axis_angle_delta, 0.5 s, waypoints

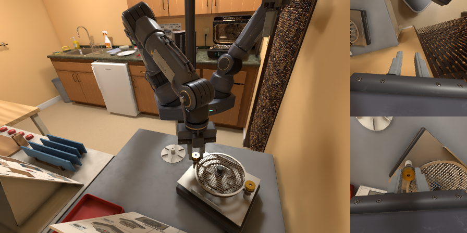R 535 -160 133, 0 0 -100, 20 98 0, 25. L 353 158 453, 0 0 -100, -61 79 0, 24. Base. Camera 884 -286 539, -82 15 -56, 22 97 -6

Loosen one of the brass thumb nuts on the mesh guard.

right position: 0.0 0.0 0.0; rotation: 0.00 0.00 1.00 64.9; gripper: 0.0
left position: 0.0 0.0 0.0
base: 0.0 0.0 0.0
